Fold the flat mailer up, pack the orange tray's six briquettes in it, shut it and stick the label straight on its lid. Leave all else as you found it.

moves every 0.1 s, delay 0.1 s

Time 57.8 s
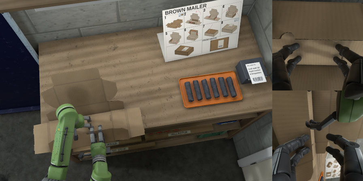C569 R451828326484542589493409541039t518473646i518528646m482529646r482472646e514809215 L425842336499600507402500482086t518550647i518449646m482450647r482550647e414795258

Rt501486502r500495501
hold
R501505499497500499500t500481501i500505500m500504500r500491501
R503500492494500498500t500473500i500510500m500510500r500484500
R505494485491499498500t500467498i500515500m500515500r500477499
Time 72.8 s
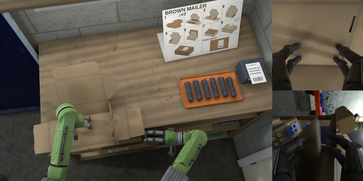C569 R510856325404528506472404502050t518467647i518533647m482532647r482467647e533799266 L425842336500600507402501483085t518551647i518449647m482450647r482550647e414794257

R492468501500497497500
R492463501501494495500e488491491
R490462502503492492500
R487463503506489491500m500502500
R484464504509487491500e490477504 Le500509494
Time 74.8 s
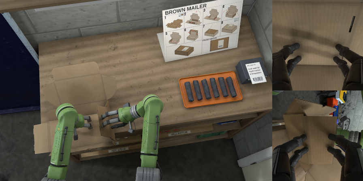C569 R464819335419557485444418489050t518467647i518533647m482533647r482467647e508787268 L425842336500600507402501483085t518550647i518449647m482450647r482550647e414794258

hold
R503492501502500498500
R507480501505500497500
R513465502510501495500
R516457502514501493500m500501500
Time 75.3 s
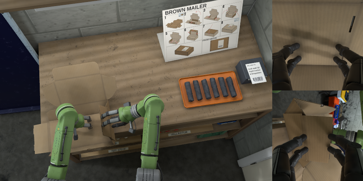C569 R466813335421560488442420486050t518467647i518533646m482534647r482467647e509786267 L425842336500600506402501483085t518551647i518449647m482450647r482550647e414794258

R515458502516501493500m500499500 Lt500496501
R510467501516501494500
R505481501510501496500
R501493501504500498500
Li500503501
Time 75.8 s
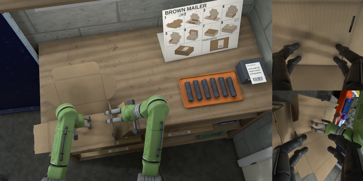C569 R472797335427568505434432470050t518467647i518533647m482533647r482467647e509782261 L425842336500600507402501483085t519550647i518449647m482450647r482550647e414794258

hold
Lt499496500
hold
R497501501500500499500 L500510496501500501500t499501500i500498501m500495500r500505499
R491503500501502494500 L500497494503500501500t499509501i500491502m500490500r500510500
R485506499502503490500 L499480492504499501500t500517500i500483501m500485500r500515500
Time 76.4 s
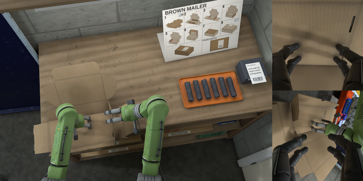C569 R472797336428569505433432469050t518467647i518533647m482533647r482467647e509782261 L425842336500600507402501482085t518551646i518449646m482449647r482551647e414794257

R480508497502503487500 L496458489506498499500t500519500i500475499m500483500r500518500
R478508495503504484500 L488445485507496494500t501517498i500480497m500482498r500518498
R475511495503505481500 L475446481507494486500t501517495i500483493m500482494r500518494
R473516497503505480500 L464454480505491480500t500515492i500486491m500482491r500518491
R472522501502505479500 L459463481501486477500t500518488i500484488m500481488r500519488
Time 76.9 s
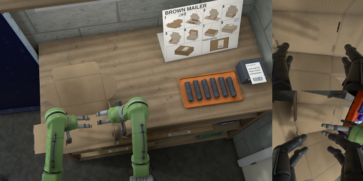C569 R463803335447584512417452472050t518467647i518533647m482533647r482467647e502784259 L421823331508598516403511478126t518576645i518422645m482424645r482576645e410792250

R474526503501505480500 L460473484497481476500t500520485i500481487m500480487r500520487
R476528503500504481500 L466486489493477478500t500516487i500484489m500484489r500516489
R479530502499504482500e476508510 L471496492489474480500t500509492
R481532503499503484500e478509511 L474500493487473480500
R484533504499502487500e481506509 L475501493487473481500e490495499
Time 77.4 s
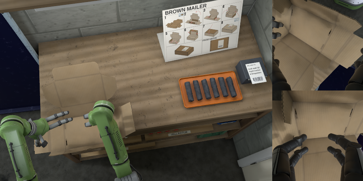C569 R450818337483597515403487479050t518467647i518533647m482533647r482467647e487788263 L402812324541589520432544441126t518601627i518398629m482399629r482602629e396784242

R489533504498502491500 L475501493488473481500
R493533503497501494500 L475503492488473481500
R496532504496501496500 L475502492488473481500
R499529504496500497500 L476505492487474481500
R501523502497500498500 L478512493487475480500
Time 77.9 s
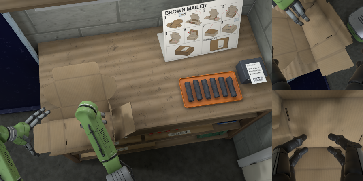C569 R445834339497599510402499482050t518467647i518533647m482533647r482467647e482789266 L390812321558578525480543412126t518601627i518398629m482399629r482602629e391782239

R502518501 L479522493486477478500
R502514500499500500500 L481533492485480476500
R502512500 L484540492486482475500
R501512499 L488544493487484476500
R502514499 L494543495490487481500
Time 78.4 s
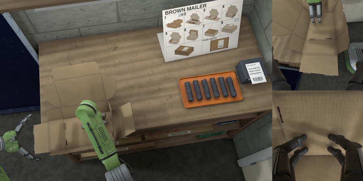C569 R445842340499600507402500481050t519467647i518533646m482533647r482467647e482790268 L380824317574558533529516406126t518601627i518398629m482399629r482602629e383785238

R502514499 L504535497494491489500
Ri500501502 L517525497498494496500
R503514499 L530514496
Ri500502503 L532506500500499501500
Rt499502501 L521502512
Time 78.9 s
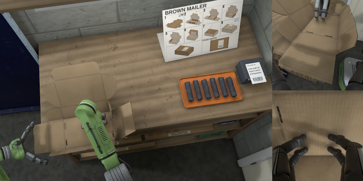C569 R445842340499600506402501481050t519466646i518532645m482533647r482467647e481790269 L384839315579546540545500411126t518601627i518398629m482399629r482602629e384792235

L508501526
L498500539
L496500543500501500500
Ri500502503 L498500537500503501500
L503501526500507501500
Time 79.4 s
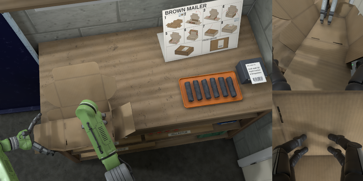C569 R445842340499600506402500481050t518467647i518532646m482533647r482467647e481790269 L389840328580546539544500410126t518601627i518398629m482399629r482602629e382790244

Re502506496 L510500514500513501500e489490531
Re502505495 L515500505500516501500e493492528
Ri500503503e502505495 L517500500500515501500t500499500e499496519
L519500497500511500500
Rt499502500i500504503e502512496 L522500493e504499503
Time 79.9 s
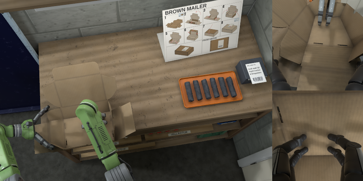C569 R445842340499600506402500481050t519466647i518532646m482533647r482467647e481789269 L394840333586547519521501402126t518601627i518398629m482399629r482602629e378786260

Re501511496 L523500491e516512484
Rt499503500 L524502489499500501500t500501500
Ri500505503 L526505487
L527507487i500503502
Ri500506503 L524509488i500503503
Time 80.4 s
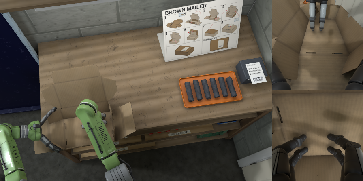C569 R445842340498600506402500481049t518466647i518531646m482533647r482467647e481790270 L403838330586547519520504402126t518601627i518395627m482399629r482602629e384790253

Rt500504500 L517510492t501500500i500503503m500498499
Rt500503499i500506502 Lm500499499
Ri500506502 Li500502501
hold
Li500502501
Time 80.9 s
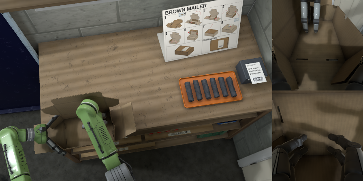C569 R445842340498600506402499481050t518467646i518533646m482533647r482467647e482790269 L409839327587547517518501402126t519602627i518398629m482398629r482602629e388792249

Lt500499500
R503505497502501499500 L500502501t499499500i500499499
R504493496503501500500 L498502501i500498499
R506474493505500501500t500500501 L496501500i500498498
R508453491507499504500t500498501i500502501 L495499497i500498498
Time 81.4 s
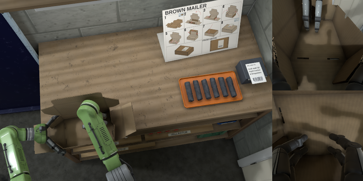C569 R446840340497600507402499482052t518469646i518537648m482533647r482467647e482790268 L408840327587547516518500402126t518600627i518399629m482399629r482602629e387792250

R515445490506498513500i500497499 L495498496t500501499i500499499
R523447490505496522500i500495498 L496498496
R529451492504494528500 L498499498t500502499i500497497
R532455494503493531500 L500500500i500497498
R538465499501494528500
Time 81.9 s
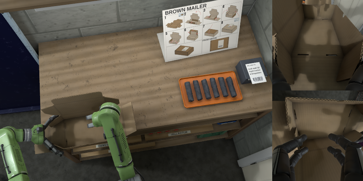C569 R454814336465592516408470474050t518467647i518533647m482533647r482467647e494789259 L406840326587547516518500402126t518600627i518399630m482399629r482602629e386791250

R547477502499495523500 Li500497497
R554489505497495518500
R557495508497496514500
R558498509497496512500 Li500498498
R559500509497496512500
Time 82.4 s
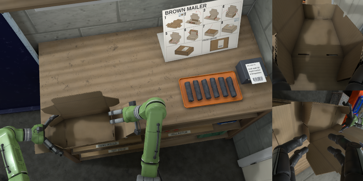C569 R479805338434575510427440469050t518467647i518533647m482533647r482467647e509785259 L406840326587547516518500402126t518601627i518399630m482399629r482602629e386791250

R556502508496497511500 Li500496497
R552505508496498509500
R541515506494498506500 Lt501501499
R528528503492499503500
R516540500491500501500
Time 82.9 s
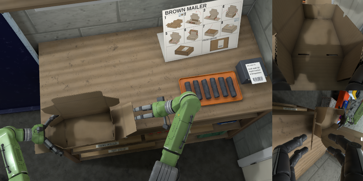C569 R504809343422563500440426471050t518467647i518533647m482533647r482467647e523777270 L406840326587547516518500402126t519601627i518395627m482399629r482602629e386791250

R507546499490500500500 Lt500501499i500501501
R501544497491500500500
R498536497492500501500 L500500499i500502502
R497522497495500501500
R498509498 Li500502502
